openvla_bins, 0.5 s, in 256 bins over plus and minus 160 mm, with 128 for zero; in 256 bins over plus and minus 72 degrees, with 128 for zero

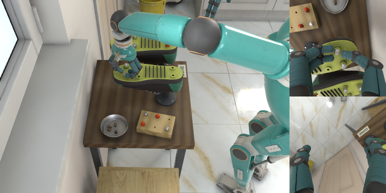R 309 -368 1227, 0 64 77, -65 58 -48, 126, tips 0 -75 146, 12 74 147, -12 74 147. L -73 -85 1111, -1 64 77, -91 -33 26, 14, tips 0 16 130, 12 -15 130, -12 -15 130. Base. Camera 971, 1 -64 -77

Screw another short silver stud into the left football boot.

128 128 128 128 128 128 255 128 128 128 128 128 128 128 128 128 129 128 128 128 61 46 29 128 128 128 128 128 128 128 128 128 128 128 128
